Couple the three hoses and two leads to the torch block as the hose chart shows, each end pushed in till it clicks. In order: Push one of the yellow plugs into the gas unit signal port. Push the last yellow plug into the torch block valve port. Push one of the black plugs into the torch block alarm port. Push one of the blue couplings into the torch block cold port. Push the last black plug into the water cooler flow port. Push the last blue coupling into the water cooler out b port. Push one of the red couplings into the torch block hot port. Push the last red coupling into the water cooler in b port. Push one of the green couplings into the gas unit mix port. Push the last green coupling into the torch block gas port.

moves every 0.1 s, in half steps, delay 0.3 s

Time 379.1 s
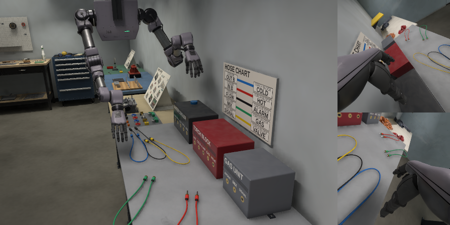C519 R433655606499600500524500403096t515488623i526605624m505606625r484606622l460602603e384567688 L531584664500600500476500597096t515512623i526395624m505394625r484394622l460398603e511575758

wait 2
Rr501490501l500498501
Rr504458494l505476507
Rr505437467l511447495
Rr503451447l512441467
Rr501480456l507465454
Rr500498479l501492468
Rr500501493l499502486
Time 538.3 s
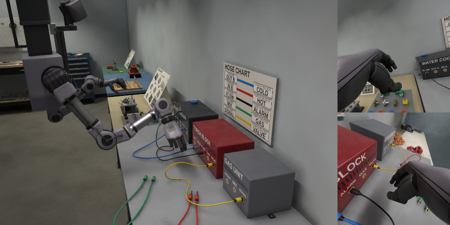C519 R513654555528595514523507403022t515528624i522566626m505565625r489540566l473537559e421641554 L418621718568573496434558453041t515481624i523425625m505426625r487425622l466425609e307650686

B485450500
B486456500
B488462500
B491469500
B493476500
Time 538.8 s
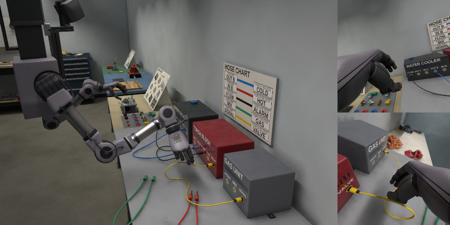C519 R518654525528595514523507403022t515528624i522566626m505565625r489540566l473537559e426641525 L423621688568573496434558453041t515481624i523425625m505426625r487425622l466425609e313650657

B495483500
B497491500
hold
hold
hold
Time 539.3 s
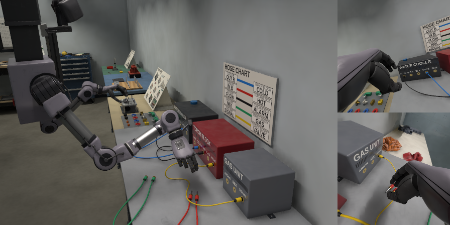C519 R521654513528595513523507403022t515528624i522566626m505565625r489540566l473537559e428641514 L425621676568573496434558453041t515481624i523425625m505426625r487425622l466425609e315650646

hold
hold
R500500496500494500500
R499500492498488500500
R497500484496480500500
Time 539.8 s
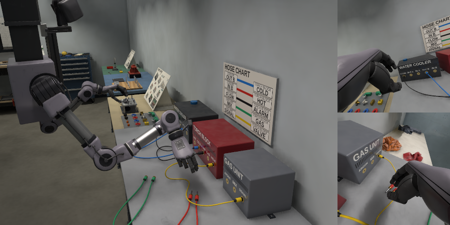C519 R521654513528595513523507403022t515528624i522566626m505565625r489540566l473537559e428641513 L425621676568573496434558453041t515481624i523425625m505426625r487425622l466425609e315650645

R497498480496472500500
R498500476494466500500
R498500474494464502500
R498498474494462502500
R498498474494462500500
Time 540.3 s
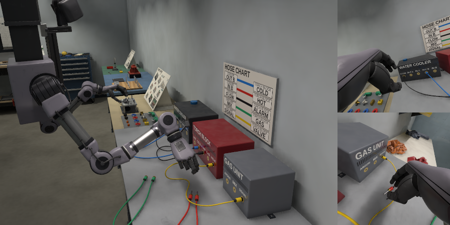C519 R520654510526595516539505408022t515528624i522566626m505565625r489540566l473537559e426641507 L425621676568573496434558453041t515481624i523425625m505426625r487425622l466425609e315649645

R498498474494464500500
R496500476496464500500
R498498476496462500500
R498498474496462500500
R498498474494464500500
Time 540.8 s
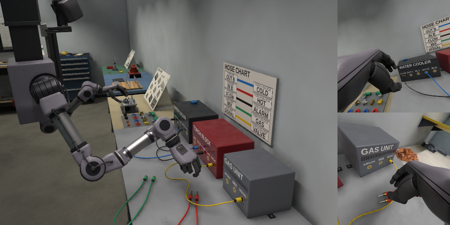C519 R519654504519597517567500426022t515528624i522566626m505565625r489540566l473537559e422639490 L425621676568573495434558453041t515481624i523425625m505426625r487425622l466425609e315649645

R498498476494464500500
R498500476494462502500
R496500474496464502500
R496504476496468500500
R494510476496472500500
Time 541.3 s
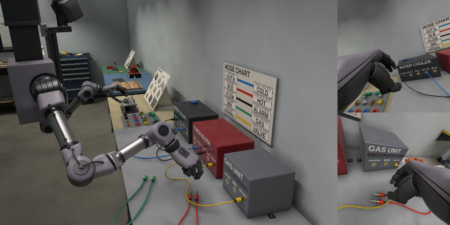C519 R519654497512598517588498452022t515528624i522566626m505565625r489540566l473537559e418630469 L425621676568573495434558453041t515481624i523425625m505426625r487425622l466425609e315649645

R491524479498480500500
R489534479500490500500
R487544479
R487544481
R489536487500500500500
